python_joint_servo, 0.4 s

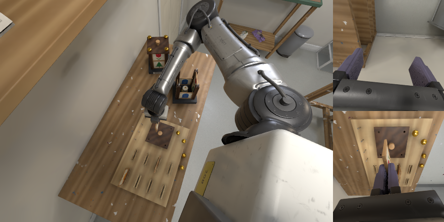R joints 81 53 -115 136 62 -72 -19, 319 -212 260, 0 0 -100, -95 -30 0, 4. L joints 77 101 -104 122 77 -66 23, 279 518 287, 0 0 -100, 0 100 0, 94. Torso joints 618. Base. Head -62 68. Camera 186 -50 862, 17 -33 -93, -89 -46 0
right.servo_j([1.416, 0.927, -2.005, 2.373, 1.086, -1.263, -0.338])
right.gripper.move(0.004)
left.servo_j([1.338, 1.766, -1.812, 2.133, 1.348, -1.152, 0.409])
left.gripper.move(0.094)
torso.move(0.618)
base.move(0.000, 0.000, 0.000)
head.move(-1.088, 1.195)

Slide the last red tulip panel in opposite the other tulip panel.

right.servo_j([1.545, 1.244, -2.049, 2.359, 1.188, -1.230, -0.744])
right.gripper.move(0.000)
left.servo_j([1.338, 1.765, -1.812, 2.133, 1.347, -1.153, 0.410])
